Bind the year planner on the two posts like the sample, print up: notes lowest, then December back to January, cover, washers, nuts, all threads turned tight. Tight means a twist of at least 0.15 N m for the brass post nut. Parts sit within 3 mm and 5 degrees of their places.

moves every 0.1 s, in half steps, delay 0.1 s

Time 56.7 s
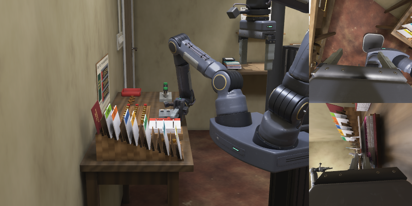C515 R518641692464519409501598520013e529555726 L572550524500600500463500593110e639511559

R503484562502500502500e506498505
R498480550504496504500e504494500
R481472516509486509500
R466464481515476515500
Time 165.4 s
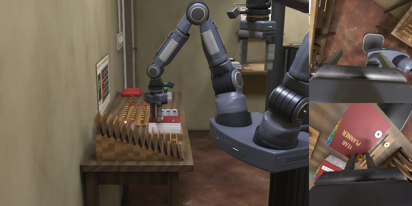C515 R499636673500600500574500433032e544515661 L572550524500600500463500593110e639511559

R502500502498380500500
R502498502498380500500
R502498502500382500500
R502498500500384500500
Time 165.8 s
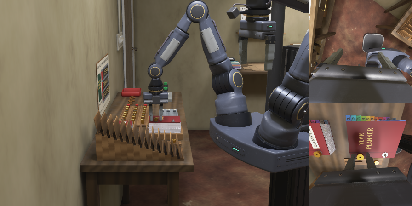C515 R499636673500600499599500515032e544514672 L572550524500600500463500593110e639511559

R502500500500380500500
R502500502500380500500
R504498502500382500500
R502498500498380500500
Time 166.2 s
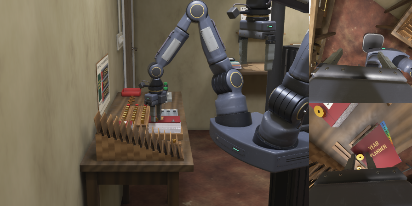C515 R499636673500600500551500586032e544515679 L572550524500600500463500593110e639511559

R502498500498378500500
R502500502500380500500
R502500502500380502500
R502498500500382502500
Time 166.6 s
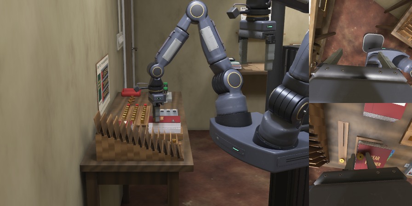C515 R499636673501600500465500594032e545515685 L572550524500600500463500593110e639511559

R502498500500382500500
R502500502500382500500
R500500502500380500500
R500498500500380500500
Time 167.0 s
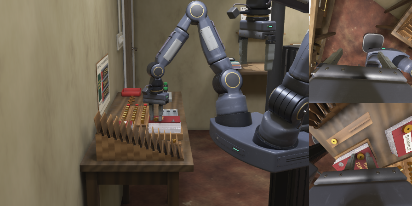C515 R499636673500600500406500533032e545516689 L572550524500600500463500593110e639511559

R500498500500378500500
R502498500500382500500
R502500500500380500500
R502500500498382502500
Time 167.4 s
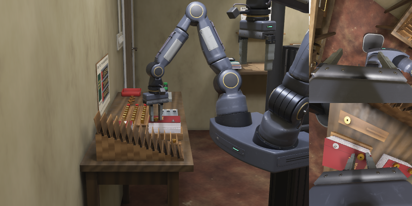C515 R499636673500600500415501447032e545517692 L572550524500600500463500593110e639511559

R502500500498378500500
R502498502500388500468
R502498500500430500500
R502498500500476502500
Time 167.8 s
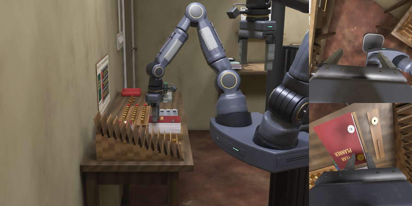C515 R499636673500600500481500402032e545518695 L572550524500600500463500593110e639511559

hold
R502498500500500500500
hold
hold
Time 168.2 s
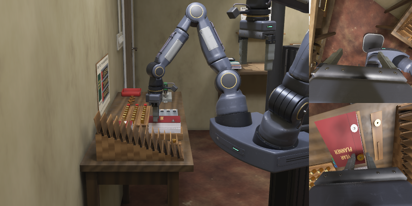C515 R499636673500600500486500401032e545518695 L572550524500600500463500593110e639511559

hold
hold
hold
R502500502500508500500
R502500502500550500500
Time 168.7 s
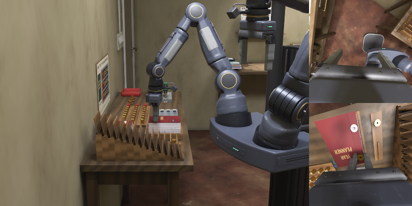C515 R499636673500600500486500401020e545518695 L572550524500600500463500593110e639511559

R502500502500594500500
R502500502500614500500
R502500502500620500500
R502500502500620500500
